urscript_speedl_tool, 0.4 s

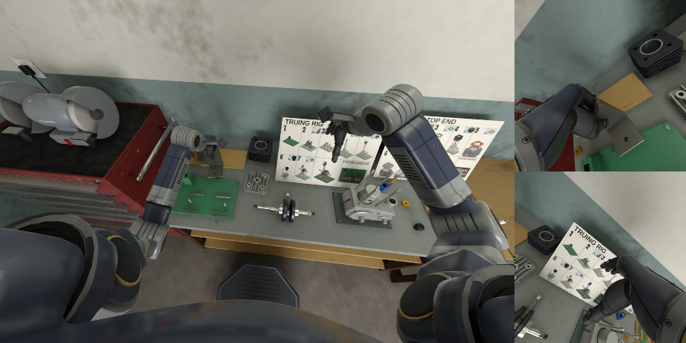R 238 400 379, 0 100 0, 11 0 99, 96, tips 15 -12 123, 21 106 124, 4 106 125, -13 107 122, -28 104 102. L -194 585 490, 0 100 -1, -8 -1 -100, 7, tips 16 -34 123, 20 -56 126, 4 -55 125, -13 -53 121, -28 -54 109. Base. Camera 729, 0 82 57, 100 0 0

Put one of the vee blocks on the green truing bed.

speedl(in_tool([0.000, 0.000, 0.000, 0.00, 0.00, 0.00]), a=5) # right
rq_move(0) # right
set_thumb([0.000, 0.000, 0.000]) # right
set_index([0.000, 0.000, 0.000]) # right
set_middle([0.000, 0.000, 0.000]) # right
set_ring([0.000, 0.000, 0.000]) # right
set_little([0.000, 0.000, 0.000]) # right
speedl(in_tool([-0.015, 0.061, -0.005, -0.01, -0.01, 0.61]), a=5) # left
rq_move(255) # left
set_thumb([0.000, 0.000, 0.000]) # left
set_index([0.000, 0.000, 0.000]) # left
set_middle([0.000, 0.000, 0.000]) # left
set_ring([0.000, 0.000, 0.000]) # left
set_little([0.000, 0.000, 0.000]) # left
set_base([0.000, 0.000, 0.000])
